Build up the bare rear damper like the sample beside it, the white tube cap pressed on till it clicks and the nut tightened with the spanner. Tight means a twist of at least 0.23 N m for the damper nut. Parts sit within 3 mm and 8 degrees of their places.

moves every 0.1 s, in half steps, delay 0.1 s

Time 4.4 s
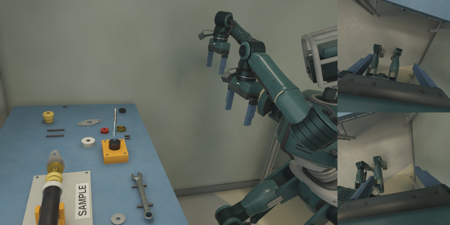C525 R557576542500600499469501595110e611556582 L565591449500600499469501595110e590564385

hold
B503499499
B511496497
B521492493
B532487489
B540484487
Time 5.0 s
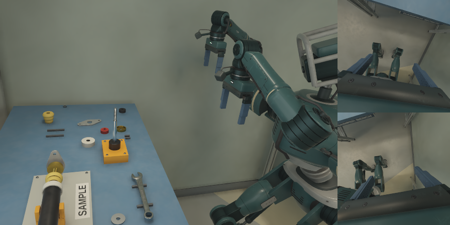C525 R552576544500600499471500596110e607556583 L558591450500600500470500596110e584564386

B548481485
B554478482
B559476480
B561475480
B561476481
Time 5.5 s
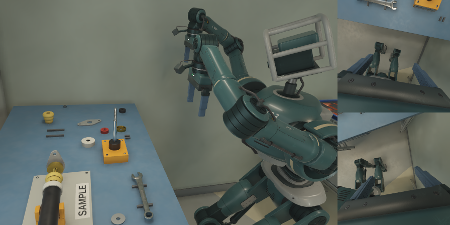C525 R527576553500600499477501597110e586556588 L526591459500600499477501597110e551564393

B560476480
B555478481
B550480483
B543483486
B536486489
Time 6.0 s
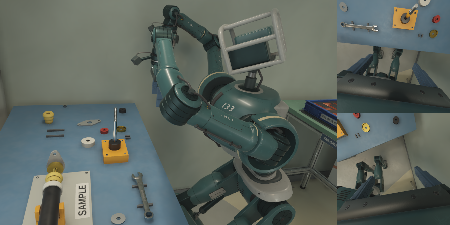C525 R500576564500600499484501599110e561556595 L494591470500600499484501599110e512564403

B527490491
B516494495
hold
hold
hold
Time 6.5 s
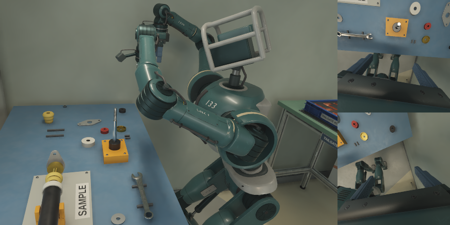C525 R492576568500600499486501599110e551556598 L483591474500600499486501599110e497564407

hold
hold
hold
L502500496
L503498477500498500500e509490475
L505496453500496500500e522478449
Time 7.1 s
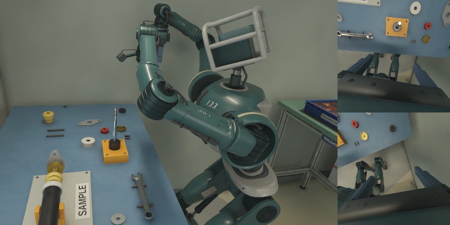C525 R492576568500600499486501599110e552556598 L484591474500600499486501599110e497564407

L510494428500494500500e538468425
L512494410500492500500e554462411
L513492400500490500500e570458405
L513490400500492500500e572466411
L515490400500492500500e565488418
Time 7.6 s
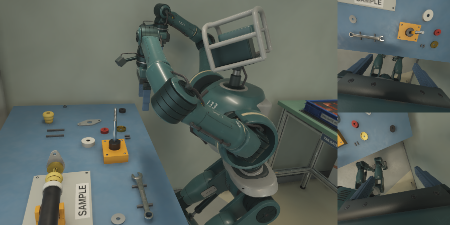C525 R492576568500600499486501599110e552556598 L486590454500600499479501598110e509555387

L514492398500492500500e564500422
L512494396500490500500e566506430
L514492398500490500500e563514434
L514492398500492500500e564516440
L512492396498492500500e567514448
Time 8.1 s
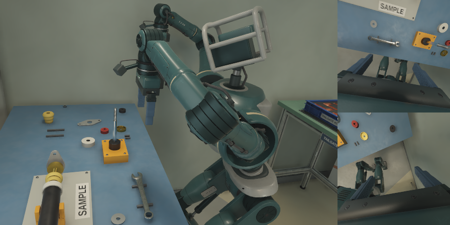C525 R492576568500600499486501599110e552556598 L490588426500600500471500596110e527556366

L514492396498490500500e567514456
L512492398500490500500e566514460
L513492402500492500500e563510469
L514494408498492500500e551516474
L510496430498494500500e532518482
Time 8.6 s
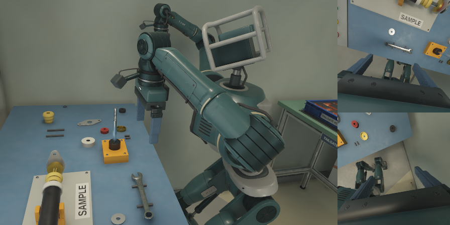C525 R492576568500600499486501599110e552556598 L493586398500600501464499593110e545560353

L506498451498496498500
L501498476
L499498494500498500500
hold
hold
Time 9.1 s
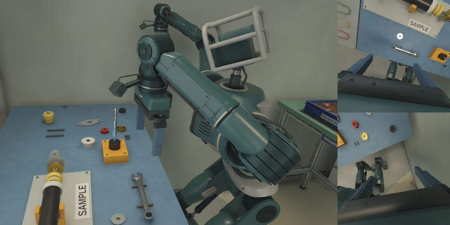C525 R492576568500600499486501599110e552556598 L494585387500600500460500592110e550563350

hold
R498502502
R495508507498504502500
R489516511496508502500
R484524516494510505500e501522512
R478534521495514507500e502528516
R472542521493516507500e498536518
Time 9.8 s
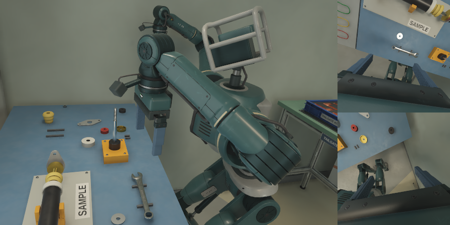C525 R490579570498600497491503600110e552559600 L494585387500600500460500592110e550563350

R465552524491518507500e494546521
R460562523491518507500e490554521
R456568517491518509500
R449576508489518509500
R441580497491516509500e470566516
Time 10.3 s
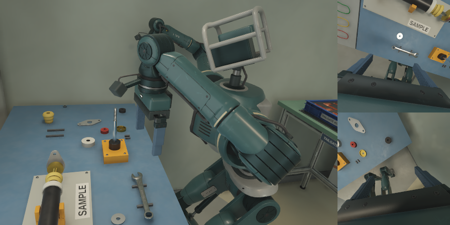C525 R480594576490599490507511599110e550572605 L494585387500600500460500592110e550563350

R436586485491514511500e463570512
R432586470491510511500e457568507
R428582454493506513500e448564502
R426578438495502513500e441564493
R429572422496498515500e434554487 Le502500500
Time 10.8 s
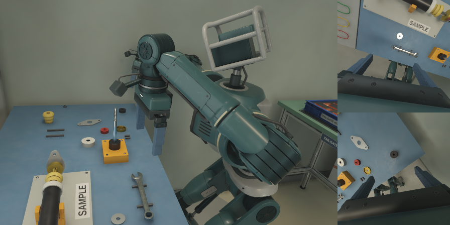C525 R463617570479596484517520597110e539590608 L494585387500600500460500592110e550563350

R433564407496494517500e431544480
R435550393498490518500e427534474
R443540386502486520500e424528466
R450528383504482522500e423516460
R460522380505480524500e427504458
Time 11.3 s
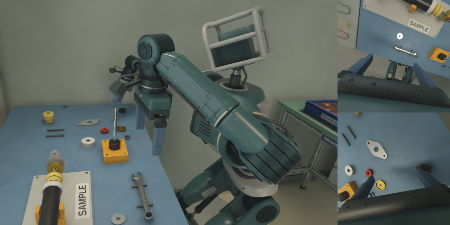C525 R444633545466592481507523597110e519602602 L494585387500600500460500592110e550562350

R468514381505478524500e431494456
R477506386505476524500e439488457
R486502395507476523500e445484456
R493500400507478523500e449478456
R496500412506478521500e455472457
